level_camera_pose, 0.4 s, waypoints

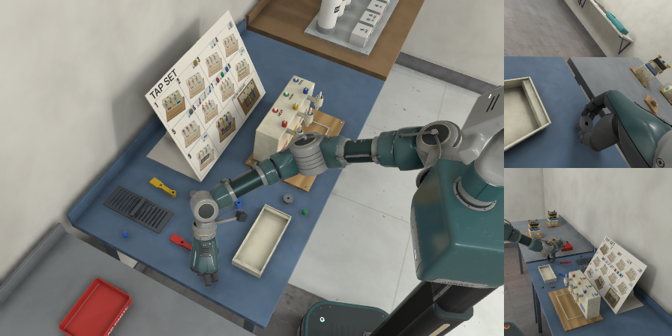R -36 1218 521, 1 100 1, 6 0 -100, 26, tips 15 25 124, 24 65 125, 6 67 125, -9 41 58, -21 40 52. Base. Camera 2042, 5 80 59, 100 -7 0
R491804380501600501506500400026t500500500i500500500m500500500r500500500l500500500 B500500500

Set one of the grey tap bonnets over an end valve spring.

R500795395501600500512500401011t502516496i498492498m500494498r499501499l500501499
